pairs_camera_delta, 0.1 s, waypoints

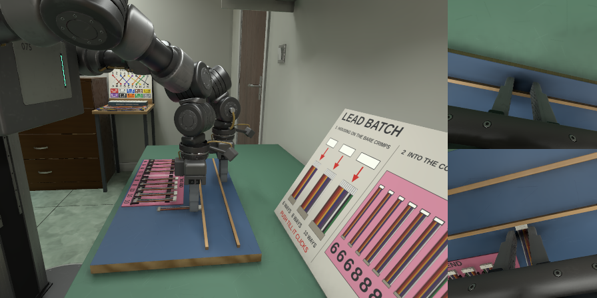R -73 132 636, -5 96 28, 14 28 -95, 20. L -3 83 812, -2 96 28, 13 28 -95, 28. Camera 339, 2 -96 -28

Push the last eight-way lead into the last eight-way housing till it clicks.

R: position x=-1 y=-2 z=-2 rotation rx=+0.0 ry=+0.4 rz=-1.6 grip=-3 | L: position x=+2 y=-17 z=+1 rotation rx=+0.0 ry=-0.5 rz=+0.2
